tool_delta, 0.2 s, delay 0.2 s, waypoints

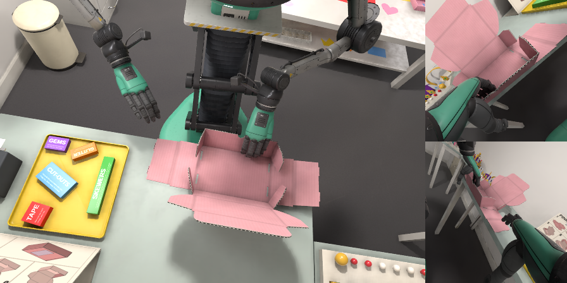R -139 717 453, 16 95 -26, 53 -30 -79, 96, tips 16 -36 106, 21 129 107, 4 130 108, -13 131 104, -31 125 83. L 189 743 355, 1 100 -1, 24 1 97, 62, tips 15 -8 125, 21 -86 126, 4 -86 125, -13 -86 122, -28 -88 109. Base. Camera 1524, 9 90 42, 99 -10 0

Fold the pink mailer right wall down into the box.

R521474502495499502500t499499499m500500500r500500500l501500500 L502510500500500498499t500499500i500501500m500500500r500500500l500500500 B500500500
